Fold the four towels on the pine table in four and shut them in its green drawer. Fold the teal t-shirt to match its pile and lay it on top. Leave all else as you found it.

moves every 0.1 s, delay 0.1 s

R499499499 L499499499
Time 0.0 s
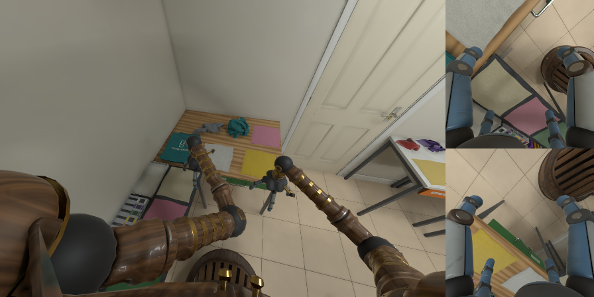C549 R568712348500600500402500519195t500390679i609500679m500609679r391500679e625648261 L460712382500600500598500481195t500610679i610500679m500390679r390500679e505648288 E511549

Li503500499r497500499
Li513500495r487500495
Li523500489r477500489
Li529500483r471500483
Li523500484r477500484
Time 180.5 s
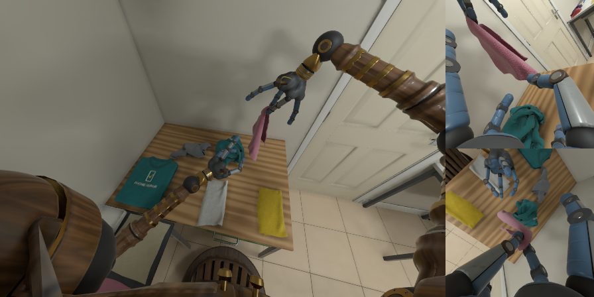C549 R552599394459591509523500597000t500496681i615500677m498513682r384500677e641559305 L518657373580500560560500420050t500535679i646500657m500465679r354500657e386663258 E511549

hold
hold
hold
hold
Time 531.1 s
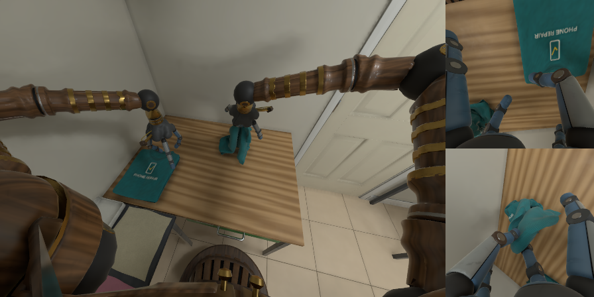C549 R524621399511585552433545440001t500488683i616500677m500508683r385500677e609530323 L425649380500600500408500460060t500540679i644500660m500460679r354500658e350546315 E511549

R499467477507497497500e509501495
R499466478507497497500e510505496
R500465480506497497500e507501496
R501466482506497496500e504496496
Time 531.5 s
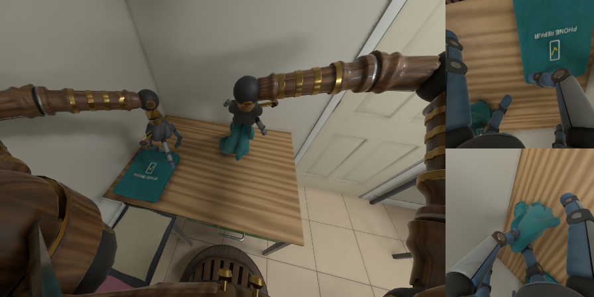C549 R524606390512579561439554442001t500488683i616500677m500508683r385500677e614530320 L425648380500600500408500460060t500540679i644500660m500460679r354500658e350546315 E511549

R501464484507497495500e502498498
R502463486508497494500e501494497
R502462488508497493500e502493497
R502462488508497494500e501498498
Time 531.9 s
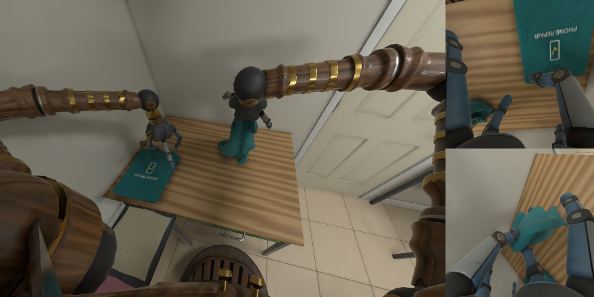C549 R524590384514570569446565446001t500488683i616500677m500508683r385500677e616527318 L425649380500600500408500460060t500540679i644500660m500460679r354500658e350546315 E511549

R503463488507497494500e501490495
R504462489508497494500e500480491
R503461489508496493500e501479490
R503462488508496493500e502494496
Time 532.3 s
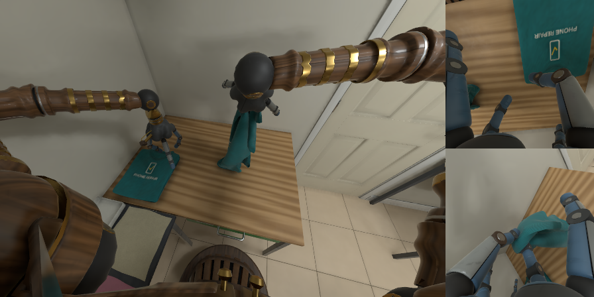C549 R525573380516561578455575451001t500488683i616500677m500508683r385500677e617520314 L425649380500600500408500460060t500540679i644500660m500460679r354500658e350546315 E511549

R503463489508497494500e502499498
R503471492506498496500
R503478493505499497500
R502488495503499498500
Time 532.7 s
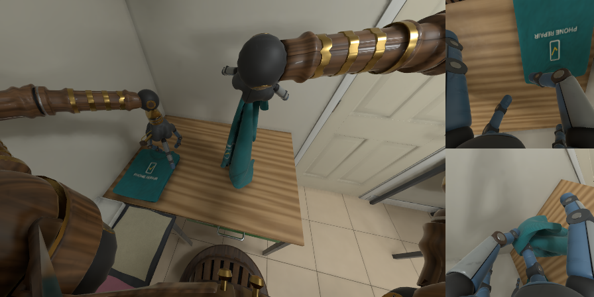C549 R526559376517552584464582456001t500488683i616500677m500508683r385500677e618517312 L425648380500600500408500460060t500540679i644500660m500460679r354500658e350546315 E511549

hold
R501499499
hold
hold
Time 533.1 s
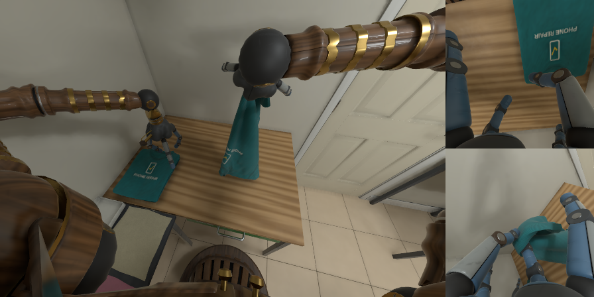C549 R526557376517550585465584457001t500488683i616500677m500508683r385500677e618517311 L425648380500600500408500460060t500540679i644500660m500460679r354500658e350546315 E511549

hold
hold
R501497498 L501497498
R501494498e499495501 L501494499e502494503
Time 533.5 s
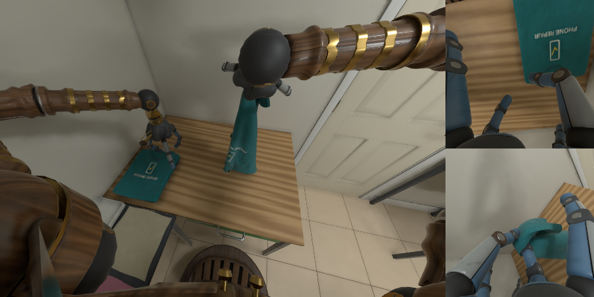C549 R526557376517550585465584457001t500488683i616500677m500508683r385500677e618516311 L425648380500600500408500460060t500540679i644500660m500460679r354500658e350545315 E511549

R501490498e499490502 L500489499e502489503
R501485498e499487502 L500485499e502487503
R501482498e500484501 L501482498e502485503
R501478498e500481500 L501477498e502481503
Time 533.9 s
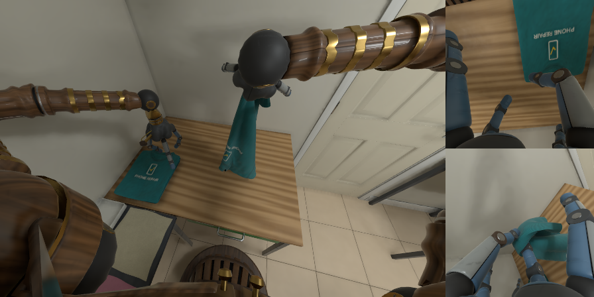C549 R526557376517550585465584458001t500488683i616500677m500508683r385500677e618515311 L425649380500600500408500460060t500540679i644500660m500460679r354500658e350544315 E511549

R502474498e500480500 L501473499e501479502
R502472498e500479500 L501472499e501478502
R501474498e499478500 L501475498e501479502
R500477498e499480501 L501478498e502481503
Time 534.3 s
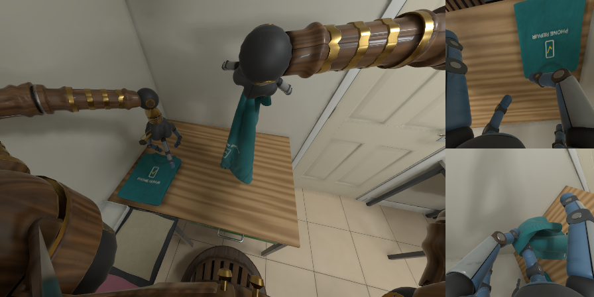C549 R526555376517550585465584457001t500488683i616500677m500508683r385500677e618515311 L425647380500600500408500461060t500540679i644500660m500460679r354500658e350543314 E511549

R500480499e499482502 L500480499e502482503
R501480499e500481501 L500480499e502482503
R502479498e500481501 L501479499e502482503
R502477497e500480501 L501477498e502481503
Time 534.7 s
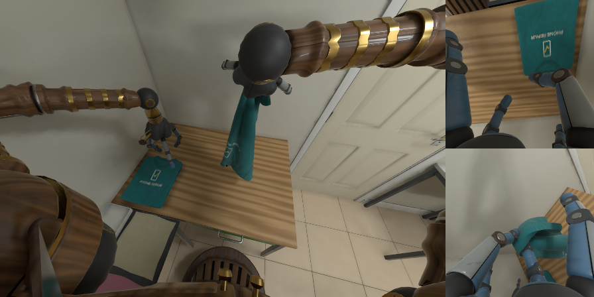C549 R526555376517550585465584457001t500488683i616500677m500508683r385500677e618515311 L425647380500600500408500460060t500540679i644500660m500460679r354500658e350543314 E511549

R501476498e499479501 L501476498e502480503
R501476498e499479501 L501476498e502480503
R501479498e499480501 L501478499e502481503
R501479498e500481501 L501478499e502481503
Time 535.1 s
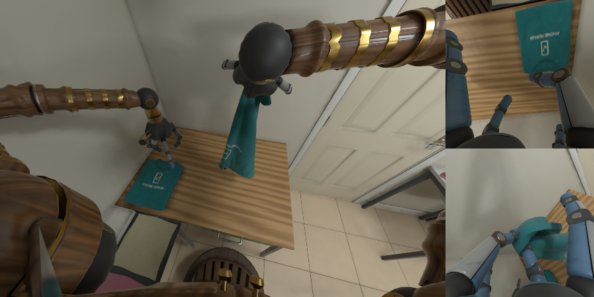C549 R526555376517550585465584457001t500488683i616500677m500508683r385500677e618515311 L425647380500600500408500460060t500540679i644500660m500460679r354500658e350543314 E511549

R501479498e500482501 L501479499e502482503
R501479498e499482501 L501480499e502482503
R501480498e499483502 L501481498e502483503
R501479498e500482502 L501479498e501482503
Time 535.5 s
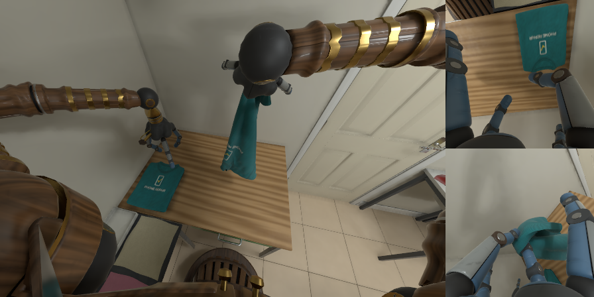C549 R526555376517550585465584457001t500488683i616500677m500508683r385500677e618515311 L425647380500600500408500460060t500540679i644500660m500460679r354500658e350543314 E511549

R501477498e500480501 L501477498e501481503
R502477498e500479500 L501477499e502480503
R502478498e500480500 L501477499e502480503
R501479498e499481501 L501479498e502482503
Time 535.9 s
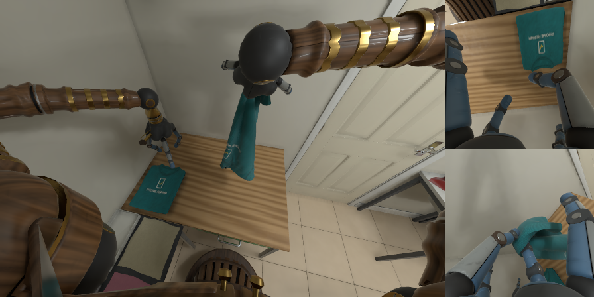C549 R526555376517550585465584457001t500488683i616500677m500508683r385500677e618515311 L425647380500600500408500460060t500540679i644500660m500460679r354500658e350543314 E511549

R501479498e499482502 L501480498e501483503
R501478498e499481501 L500478499e501481503
R501479498e500481501 L500478499e502481503
R501479497e500481501 L501479498e502482503
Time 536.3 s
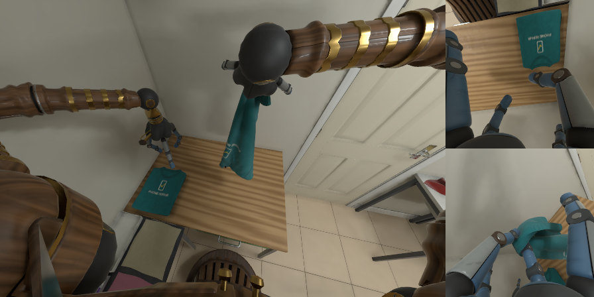C549 R526555376517550585465584457001t500488683i616500677m500508683r385500677e618515311 L425647380500600500408500460060t500540679i644500660m500460679r354500658e350543314 E511549

R501481497e500482502 L502481498e502483504
R502484498e499483503 L501484498e502484505
R502489498e500489502 L501489498e502490504
R501494498e499496501 L501494499
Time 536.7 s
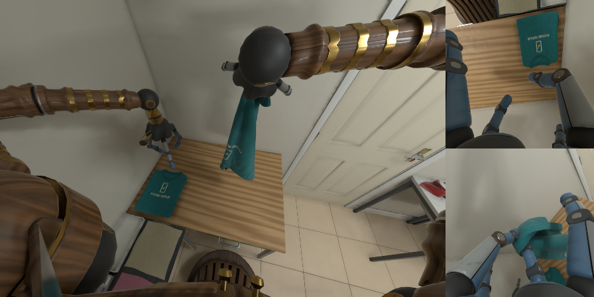C549 R526557376517550585465584458001t500488683i616500677m500508683r385500677e618516311 L425649380500600500408500460060t500540679i644500660m500460679r354500658e350545315 E511549

hold
hold
hold
hold
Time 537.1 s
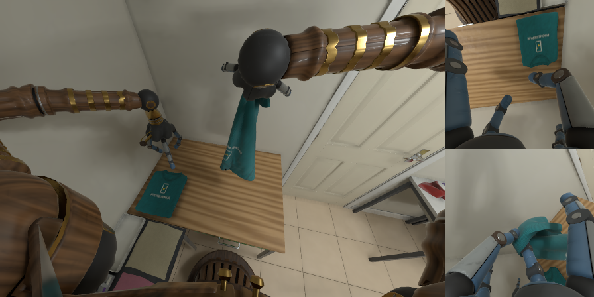C549 R526557376517550585465584457001t500488683i616500677m500508683r385500677e618516311 L425649380500600500408500460060t500540679i644500660m500460679r354500658e350545314 E511549

hold
hold
hold
hold
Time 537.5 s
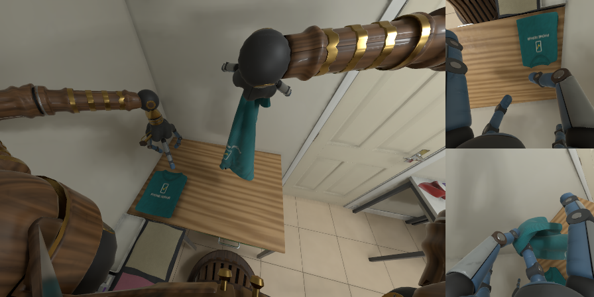C549 R526557376517550585465584457001t500488683i616500677m500508683r385500677e618516311 L425649380500600500408500460060t500540679i644500660m500460679r354500658e350545314 E511549

hold
hold
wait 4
R502499498
R502502498 L501502498
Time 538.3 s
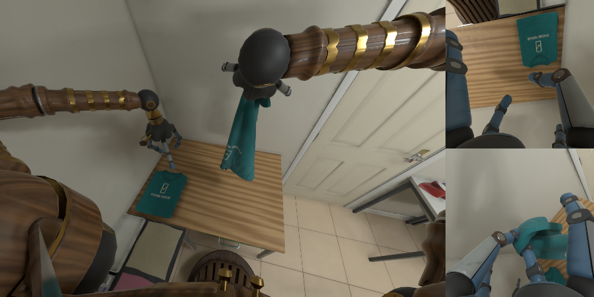C549 R526557376517550585465584457001t500488683i616500677m500508683r385500677e618516311 L425649380500600500408500460060t500540679i644500660m500460679r354500658e350545314 E511549

R501507498e499509501 L501507498e502509503
R501513498e499516501 L501512499e502516503
R501518498e499521501 L501517499e502521503
R501521498e500523502 L501521499e502524503
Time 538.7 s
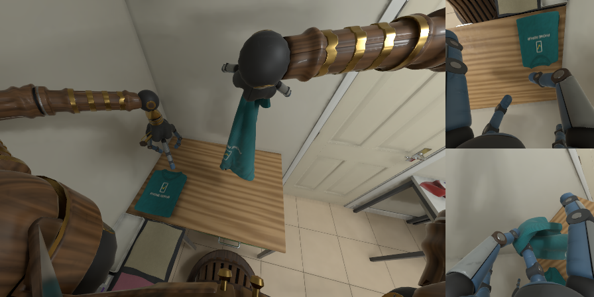C549 R526557376517550585465584457001t500488683i616500677m500508683r385500677e618517311 L425649380500600500408500460060t500540679i644500660m500460679r354500658e350545315 E511549

R501524498e500524502 L501525498e502526504
R502523498e500523502 L501523498e502525504
R501519498e500521501 L501518498e502521503
R501517498e499521501 L501517498e502521503
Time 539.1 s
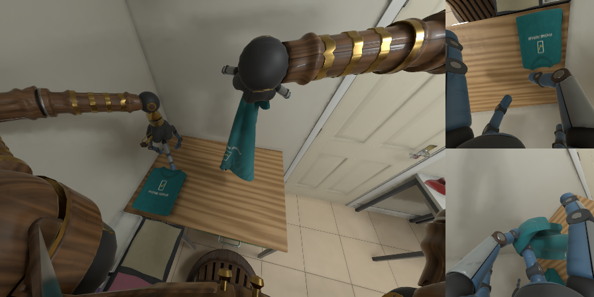C549 R526559376517550585465584457001t500488683i616500677m500508683r385500677e618517312 L425651380500600500408500460060t500540679i644500660m500460679r354500658e350546315 E511549

R501517497e500521501 L501517498e502521503
R501518497e500521501 L501518498e502521503
R502518498e500521501 L501518499e502521503
R502517499e500520501 L501517499e502521503
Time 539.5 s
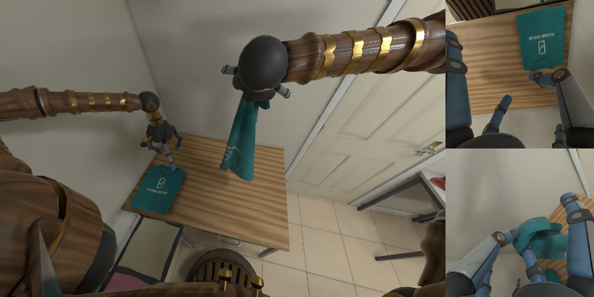C549 R526559376517550585465584457001t500488683i616500677m500508683r385500677e618518312 L425651380500600500408500460060t500540679i644500660m500460679r354500658e350546315 E511549

R501517498e500519501 L501516499e502520503
R501517498e499519501 L501517498e502520503
R501516498e499519500 L501517498e502519503
R501517498e500520500 L501517498e502520503
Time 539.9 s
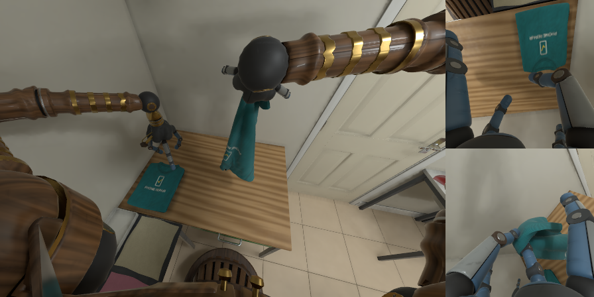C549 R526559376517550585465584457001t500488683i616500677m500508683r385500677e618517312 L425651380500600500408500460060t500540679i644500660m500460679r354500658e350546315 E511549

R501518498e500521501 L501517498e502522503
R501517498e500521501 L501517499e501521503
R501518498e500521501 L501518499e502521503
R501519498e500521501 L501519498e502522503
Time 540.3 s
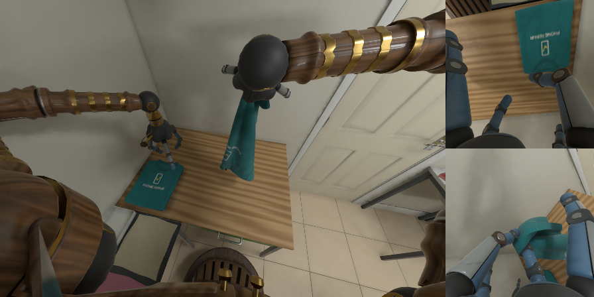C549 R526559376517550585465584457001t500488683i616500677m500508683r385500677e618517312 L425650380500600500408500460060t500540679i644500660m500460679r354500658e350546315 E511549

R501519498e500521501 L501519498e502522503
R501517498e500520500 L501517499e502520503
R502513498e500519499 L501513499e502518502
R502508498e500515499 L501508498e501514501
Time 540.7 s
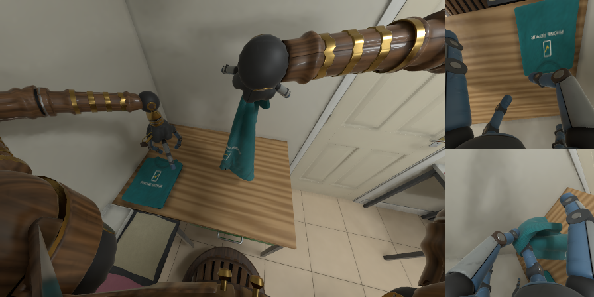C549 R526558376517550585465584457001t500488683i616500677m500508683r385500677e618517311 L425649380500600500408500460060t500540679i644500660m500460679r354500658e350546315 E511549

L501503498
R501500498
hold
hold
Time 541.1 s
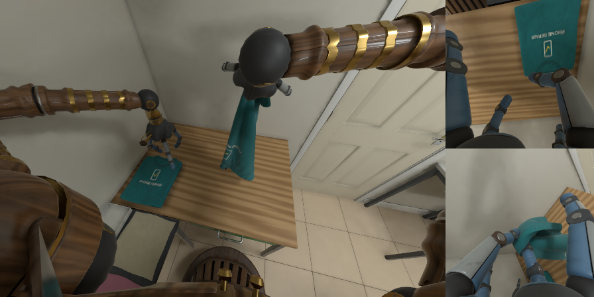C549 R526557376517550585465584458001t500488683i616500677m500508683r385500677e618517311 L425648380500600500408500460060t500540679i644500660m500460679r354500658e350545315 E511549

hold
hold
hold
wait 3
R500502493499500500500
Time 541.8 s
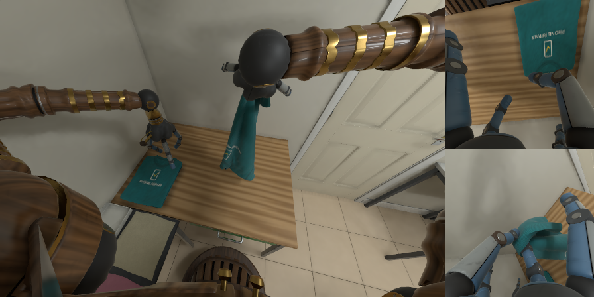C549 R526557376517550585465584457001t500488683i616500677m500508683r385500677e618517311 L425649380500600500408500460060t500540679i644500660m500460679r354500658e350545315 E511549

R499506487497500501500
R498509482494500501500
R497512478492500502500
R497514476492500502500
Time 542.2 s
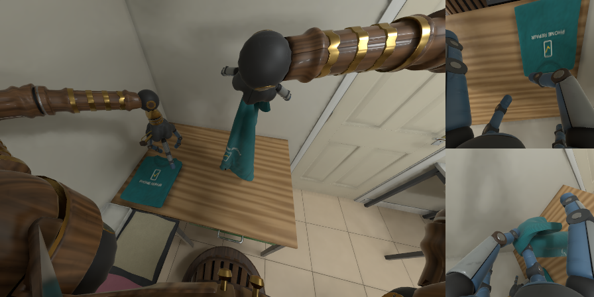C549 R525560370516556581464580452001t500488683i616500677m500508683r385500677e617518313 L425649380500600500408500460060t500540679i644500660m500460679r354500658e350545315 E511549

R497515477491501502500
R497514479491501501500
R497514481492500501500
R498516487493500501500
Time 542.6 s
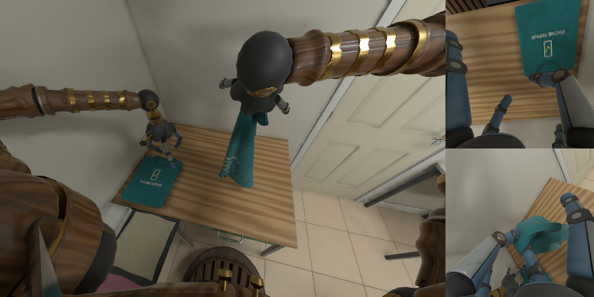C549 R523567361515566574462573443001t500488682i616500677m500509683r385500677e616521315 L425649380500600500408500460060t500540679i644500660m500460679r354500658e350545315 E511549

R500518495495500501500
R501519503e502511504
R502520509499500501500e502511503 L501499499
R502521513
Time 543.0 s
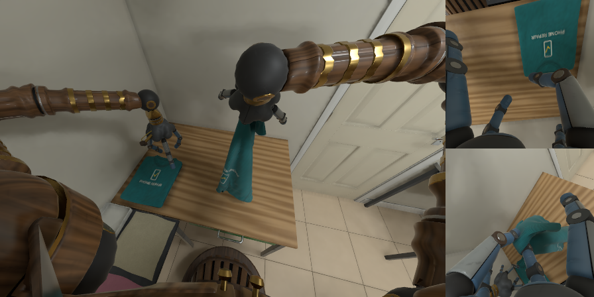C549 R523576361514570570461569439001t500488682i616500677m500509683r385500677e616526317 L425648380500600500408500460060t500540679i644500660m500460679r354500658e350545315 E511549

R503521516
R502521517
R503520518500500500500
R503520519
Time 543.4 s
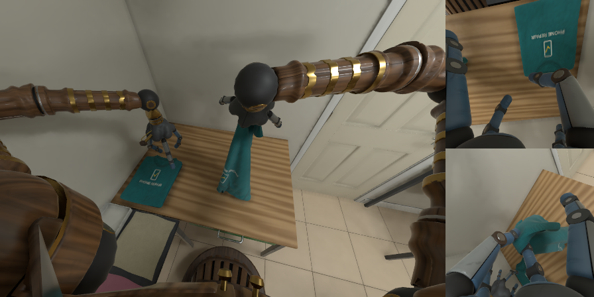C549 R523586369514571569461568438001t500488682i616500677m500509683r385500677e617532319 L425649380500600500408500460060t500540679i644500660m500460679r354500658e350545315 E511549

R503520520
R504519520499500501500
R503519520
R503520520
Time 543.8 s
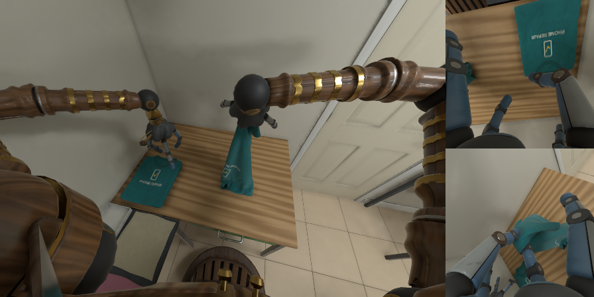C549 R525595378515572568460567437001t500488682i616500677m500509683r385500677e618539321 L425649380500600500408500460060t500540679i644500660m500460679r354500658e350545315 E511549

R503520521500499500500e501512503
R503520521
R504519520
R504519520500500501500
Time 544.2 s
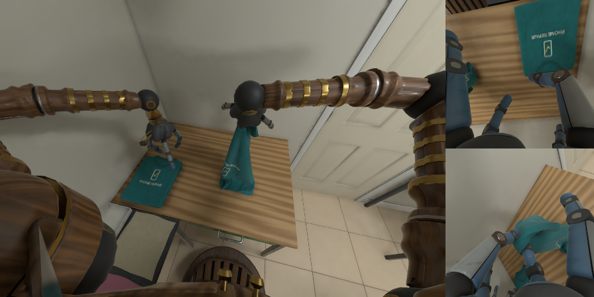C549 R525605388514573567461567436001t500488682i616500677m500509683r385500677e617544322 L425649380500600500408500460060t500540679i644500660m500460679r354500658e350545315 E511549

R504520521499500501500
R503519521
R503520521
R503519521
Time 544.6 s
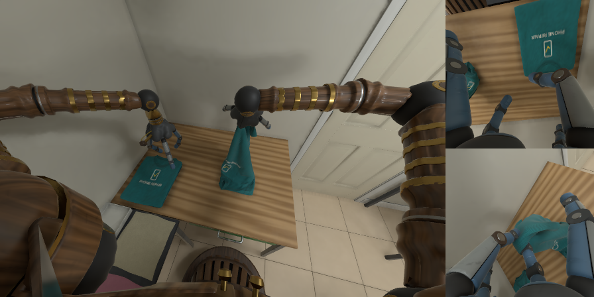C549 R527614398514574566460565436001t500488682i616500677m500509683r385500677e616551324 L425649380500600500408500460060t500540679i644500660m500460679r354500658e350545315 E511549

R503519520500500501500
R503520520499500501500
R503520520e493512505
R503520520e493512505
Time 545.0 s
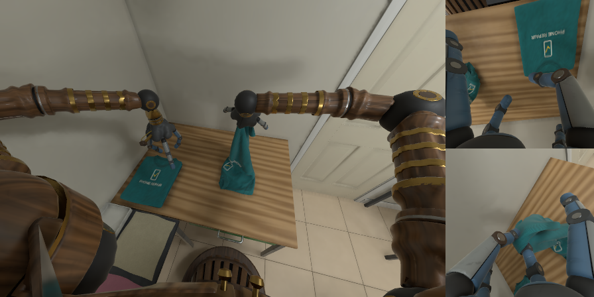C549 R528623408514575565460564435001t500488682i616500677m500509683r385500677e614556326 L425649380500600500408500460060t500540679i644500660m500460679r354500658e350545314 E511549

R503520520e492513505
R502520520500499500500e492514505
R502520520
R503520520
